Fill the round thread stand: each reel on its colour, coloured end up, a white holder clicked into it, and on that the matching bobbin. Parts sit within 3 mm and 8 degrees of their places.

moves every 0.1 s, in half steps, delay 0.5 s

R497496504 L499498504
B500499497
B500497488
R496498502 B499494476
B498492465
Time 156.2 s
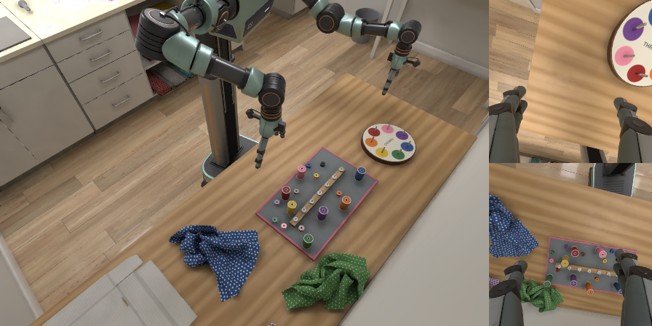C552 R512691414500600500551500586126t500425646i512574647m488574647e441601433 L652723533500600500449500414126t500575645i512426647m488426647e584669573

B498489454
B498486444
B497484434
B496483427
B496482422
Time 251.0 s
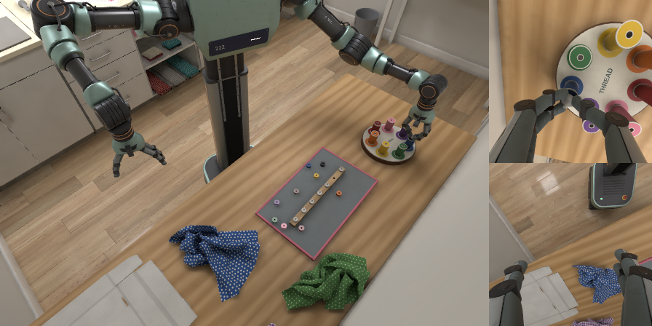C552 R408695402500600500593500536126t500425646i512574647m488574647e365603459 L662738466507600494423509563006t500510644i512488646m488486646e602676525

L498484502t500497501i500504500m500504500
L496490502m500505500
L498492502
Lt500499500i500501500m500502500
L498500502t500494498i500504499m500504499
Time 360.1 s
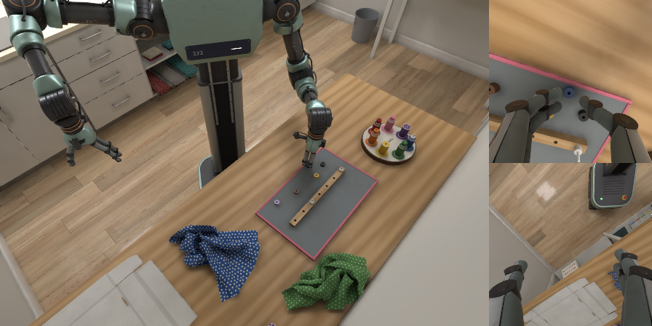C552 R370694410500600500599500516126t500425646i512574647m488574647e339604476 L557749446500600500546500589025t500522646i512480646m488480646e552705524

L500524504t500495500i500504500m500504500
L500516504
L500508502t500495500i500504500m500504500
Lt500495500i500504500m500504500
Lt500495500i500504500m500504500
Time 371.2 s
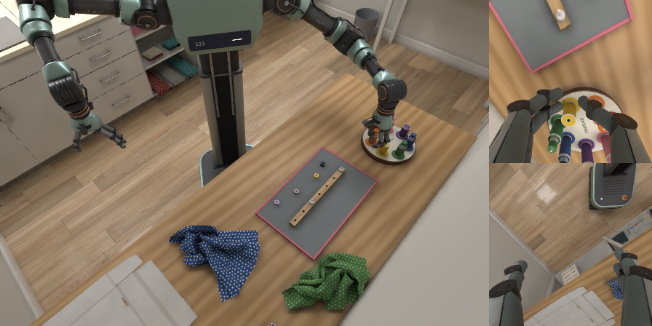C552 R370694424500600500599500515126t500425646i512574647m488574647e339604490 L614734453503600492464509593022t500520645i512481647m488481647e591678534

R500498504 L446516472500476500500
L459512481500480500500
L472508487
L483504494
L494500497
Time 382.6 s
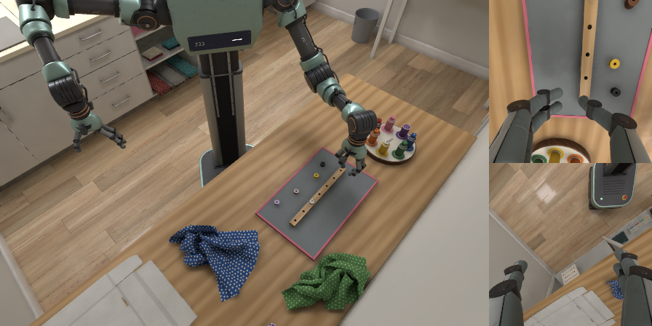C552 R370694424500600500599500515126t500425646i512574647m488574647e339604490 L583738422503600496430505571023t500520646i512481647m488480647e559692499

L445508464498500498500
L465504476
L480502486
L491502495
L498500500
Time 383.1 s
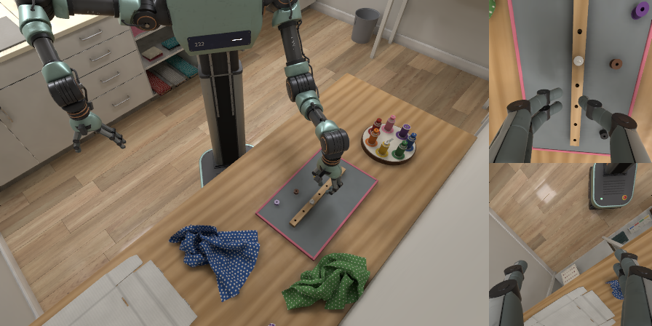C552 R370695424500600500599500515126t500425646i512574647m488574647e339604491 L561742406505600495430507571023t500520646i512481647m488480647e541689486

hold
hold
hold
hold
L504498503
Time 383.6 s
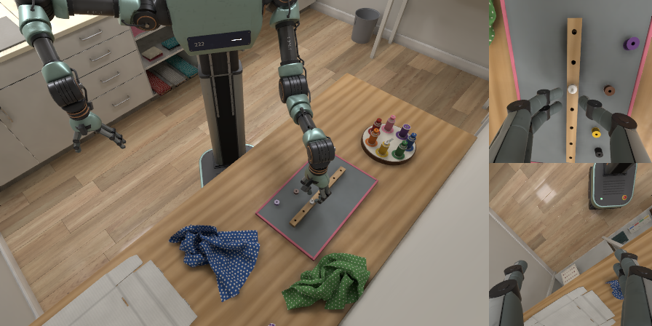C552 R370695424500600500599500515126t500425646i512574647m488574647e339604491 L554743401506600495430508571023t500520646i512481647m488480647e538687483

L506498503
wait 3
L496512502
L492526503
L492536503
L496536502t500496500i500505500m500505500
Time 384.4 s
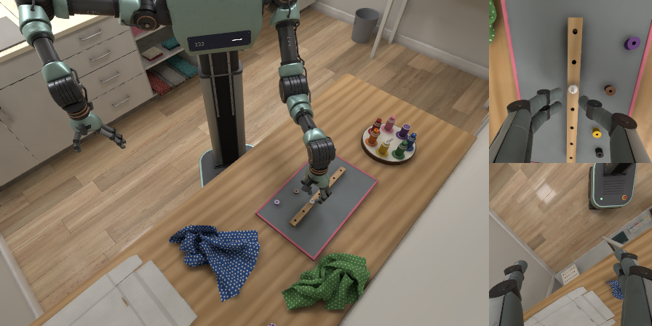C552 R370695424500600500599500515126t500425646i512574647m488574647e339604491 L554743401506600494430508571023t500520646i512481647m488480647e538687483

L498528502t500495500i500506500m500506500
L500516502t500495500i500506500m500506500
Lt500495500i500506500m500506500
L502500504t500495500i500506500m500506500
Lt500495500i500506500m500501500
Lt500497499i500503499m500504498
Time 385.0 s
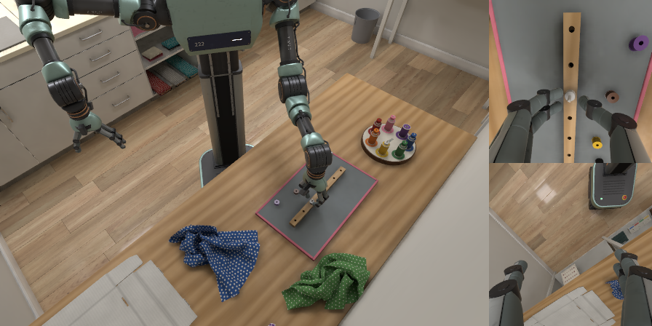C552 R370695424500600500599500515126t500425646i512574647m488574647e339604491 L553751401506600495430508571019t500519646i512483647m488482647e537688483

Lt500493496i500506497m500508496
Lt500488494i500510495m500511495
hold
L500498504m500508497
L500494504t500490496i500508497
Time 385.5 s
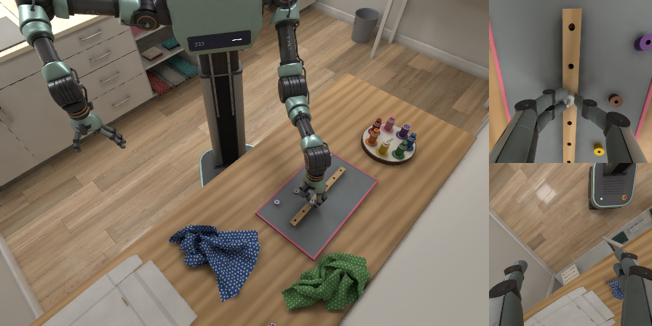C552 R370695424500600500599500515126t500425646i512574647m488574647e339604491 L553751401506600494430508571009t500514646i512488648m488487648e537688483

Li500507497m500507498
L502492502t500491496
L502484502
L502472502
L505452505
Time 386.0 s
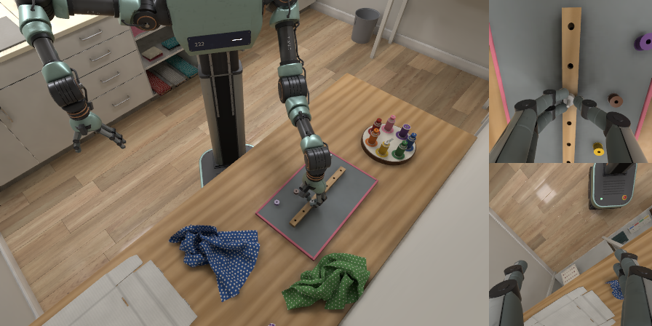C552 R370695424500600500599500515126t500425646i512574647m488574647e339604491 L553752401505600494430508571007t500513645i512489646m488489646e537688483

L513440510t500492497
L535448526
L560464545i500506498m500507498
L578478561
L589482566
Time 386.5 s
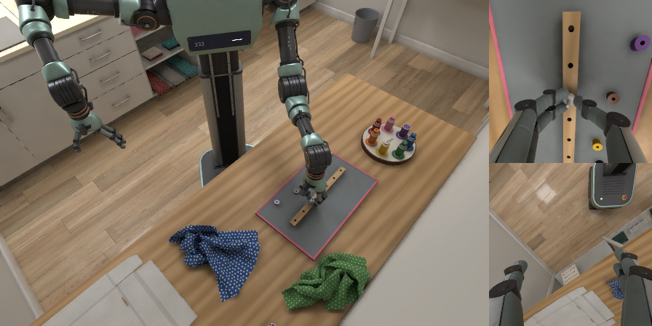C552 R370695424500600500599500515126t500425646i512574647m488574647e339604491 L553748401506600494430508571007t500513645i512489646m488489647e537688483

L593484569
L593484569
L595484571
L593484571
L591484569
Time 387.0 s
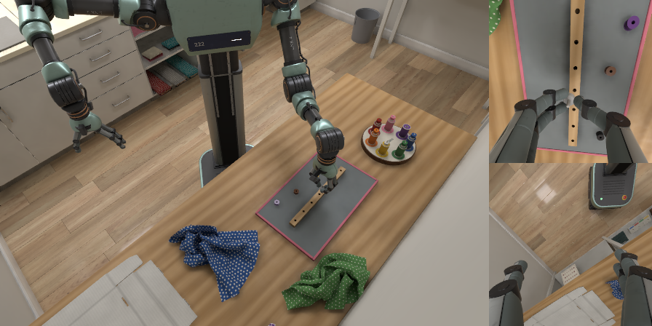C552 R370695424500600500599500515126t500425646i512574647m488574647e339604491 L565737411506600494430508571007t500513645i512489647m488489647e548693493

L595484571
L593484569
L593484571
L591484569
L591482569
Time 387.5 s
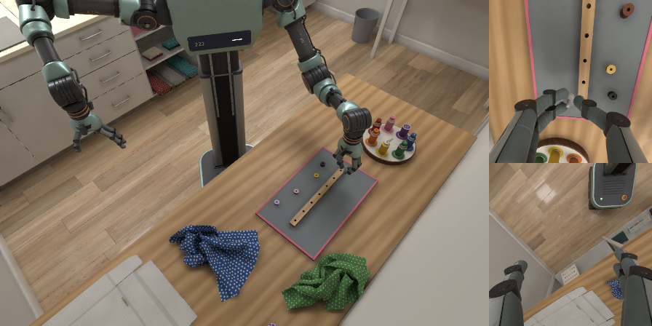C552 R370695424500600500599500515126t500425646i512574647m488574647e339604491 L589734428506600494430508571007t500513645i512489647m488489647e570691510

L593482571
L593484571
L591490569
L593494571
L589498570
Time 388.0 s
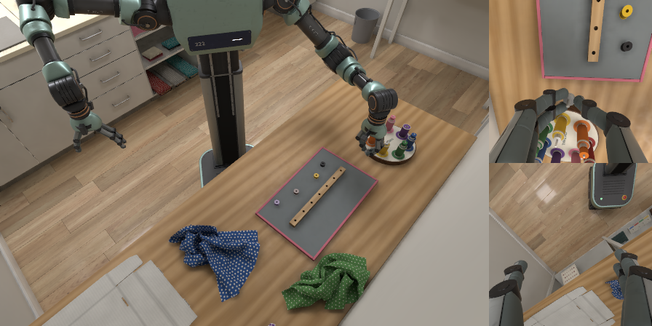C552 R370694424500600500599500515126t500425646i512574647m488574647e339604490 L613730446506600494430508571007t500513645i512489647m488489647e590678527

L591500569
L589502568
L584502564
L569502556
L556500546
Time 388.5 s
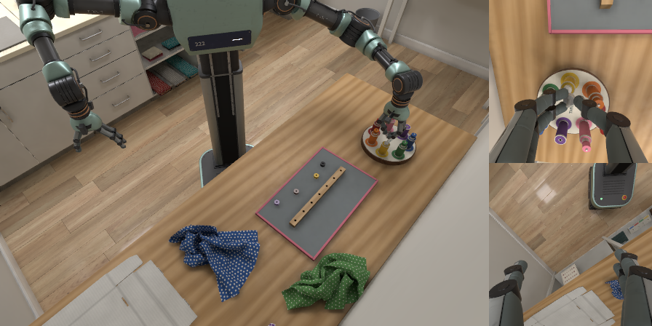C552 R370694424500600500599500515126t500425646i512574647m488574647e339604490 L637727464505600494430508571007t500513645i512489647m488489647e602659540

L538500532
L521500520
L507500511
hold
hold
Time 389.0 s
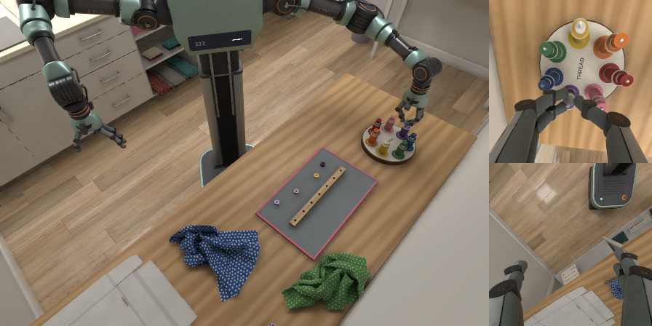C552 R370694424500600500599500515126t500425646i512574647m488574647e339604490 L660728481505600494430508571007t500513645i512489647m488489647e604652542

hold
hold
hold
L496496500
hold
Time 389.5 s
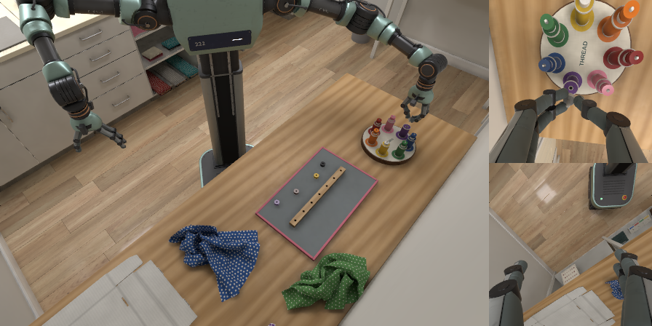C552 R370694424500600500599500515126t500425646i512574647m488574647e339604490 L662729483505600494430508571007t500513645i512489647m488489647e604653541

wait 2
L500510500
L500524500500500498500
L498532500
L498530502
L498524502
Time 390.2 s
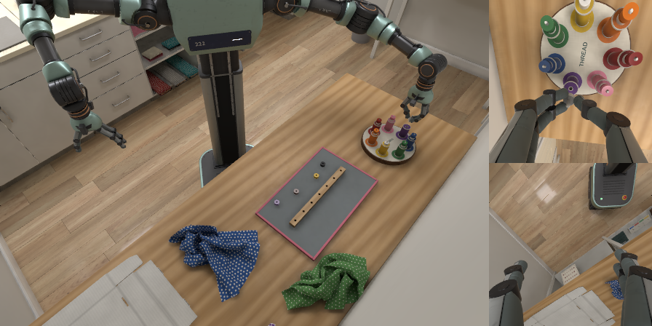C552 R370694424500600500599500515126t500425646i512574647m488574647e339604490 L662728483506600495430508571007t500513645i512489647m488489647e604652542

L498518502
hold
L498504502
hold
hold
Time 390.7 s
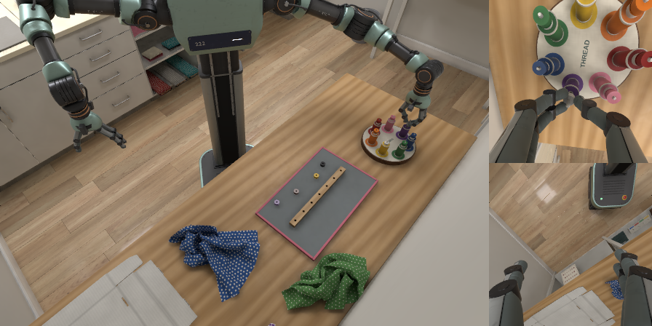C552 R370694424500600500599500515126t500425646i512574647m488574647e339604490 L662736483506600494430508571007t500513645i512489647m488489647e602659539

L500512502t500489495i500508497m500509496
L500522502t500481490i500515493m500515493
L498524502t500474485i500521490m500521489
L498524502t500480490i500516493m500516493
Lt500494498i500505499m500505499
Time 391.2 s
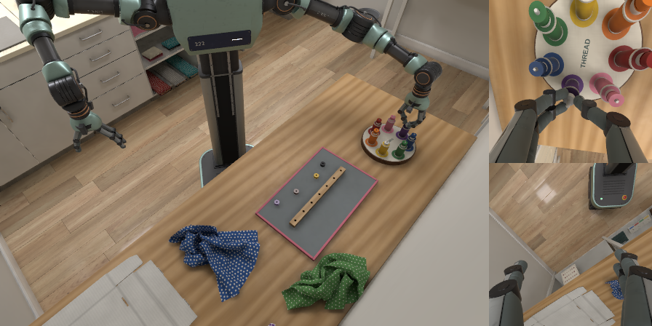C552 R370694424500600500599500515126t500425646i512574647m488574647e339603490 L662736483506600494430509571007t500513645i512489647m488489647e602660538

L500516502t500502501i500499500m500499500
L500510502t500504501i500498500m500498500
L500502502500500502500t500505501i500497500m500497500
L502494502505500507500t500505501i500497500m500497500
L500488502510500513500t500505501i500497500
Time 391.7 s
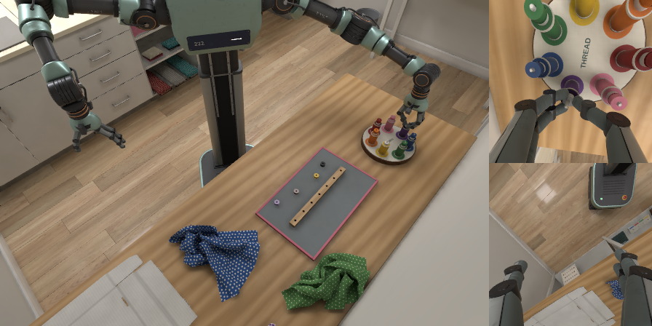C552 R369695425500600500599500515126t500425646i512574647m488574647e339603490 L662738483507600494430509571005t500511644i512489646m488489647e601662537

L498486500509500511500i500497500m500497500
L496486500t500498501i500504500m500505500
hold
L499492506t500496501i500505500
L499496504t500498500i500501500m500501500
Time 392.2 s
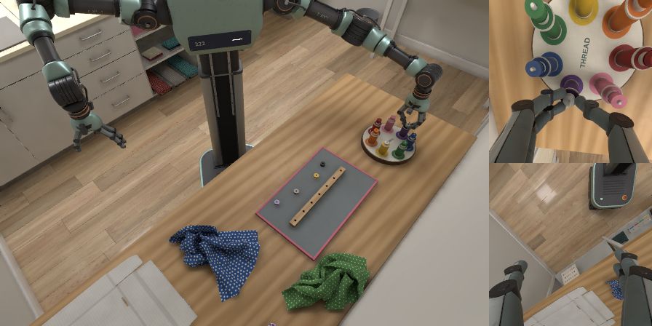C552 R370694424500600500599500515126t500425646i512574647m488574647e339603490 L663738483502600498430503571014t500516645i512485647m488485647e601662533

L498500502t500493497i500505498m500506498
L498508500t500497500i500501500m500501500
L498514500t500494498i500505498m500505498
L498518502t500491496i500508497m500508497
L496520502t500492496i500506497m500506497
